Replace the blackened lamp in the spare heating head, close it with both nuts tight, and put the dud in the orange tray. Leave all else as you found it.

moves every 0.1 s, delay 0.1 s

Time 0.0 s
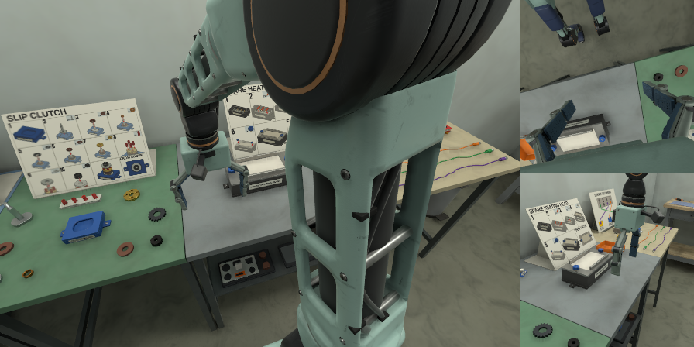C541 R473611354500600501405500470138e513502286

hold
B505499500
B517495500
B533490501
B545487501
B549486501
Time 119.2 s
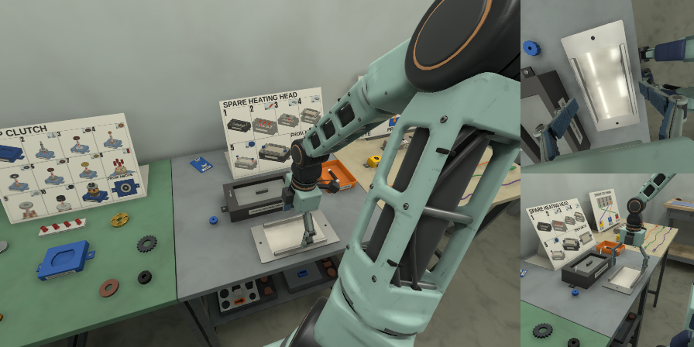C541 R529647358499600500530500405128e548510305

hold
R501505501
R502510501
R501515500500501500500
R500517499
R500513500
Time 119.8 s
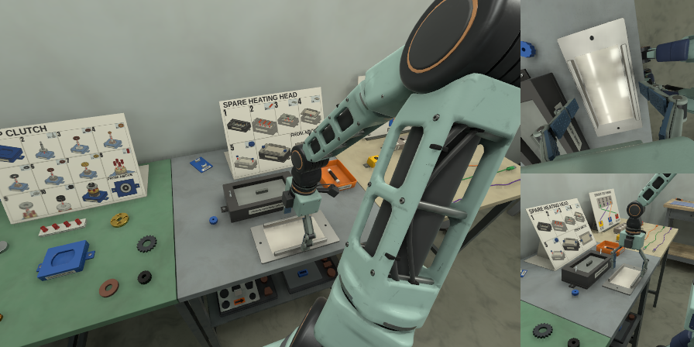C541 R529652358499600500529500404128e548512308

R500506500
R500502500
hold
hold
R500499500500500500474
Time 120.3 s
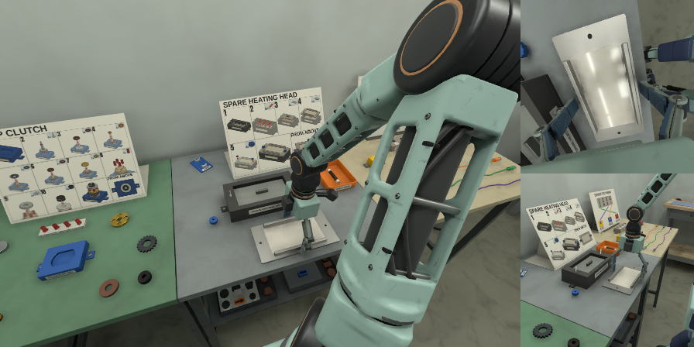C541 R529655359499600500529500404128e549514311

hold
R500500500
hold
hold
hold
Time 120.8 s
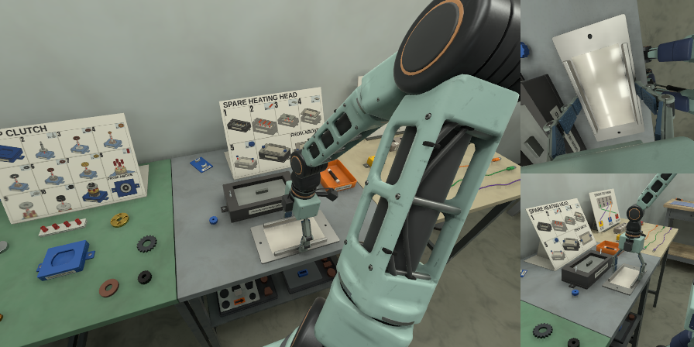C541 R529654359499600500529500404112e549514310

hold
hold
R500495500
R500487500
R499473501
R498459503
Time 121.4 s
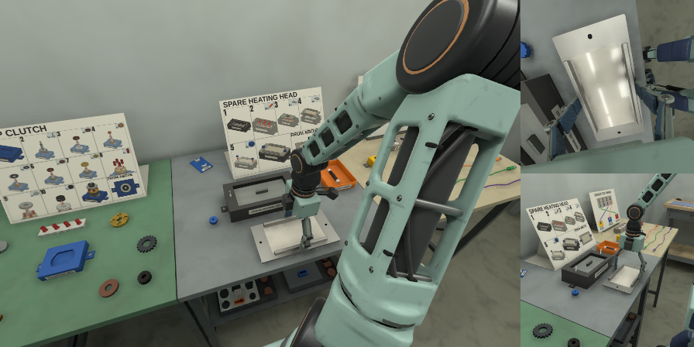C541 R529652358499600500529500404111e548513308

R493452510
R488452519
R480462530500499500500
R473475537
R470487543e503516534
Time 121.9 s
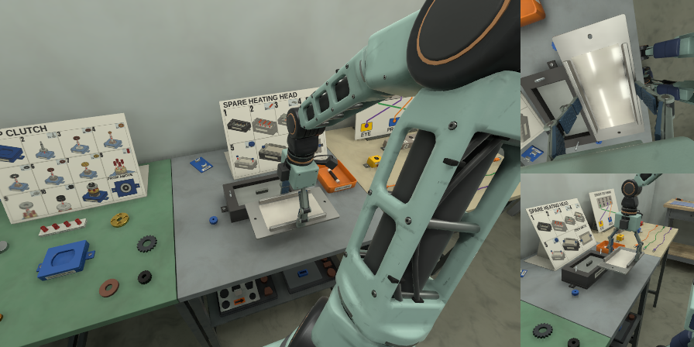C541 R526632364500600500529500404111e544507299

R469496544
R469499544
R470501541
R478505531
R486509520
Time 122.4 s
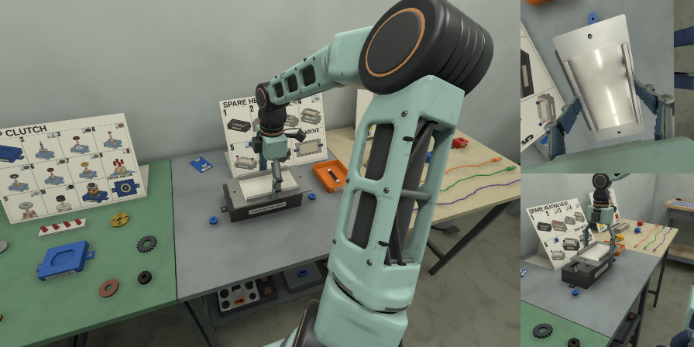C541 R508627389500600499529499404111e542518320

R494508509
R499504502
hold
hold
R500498500
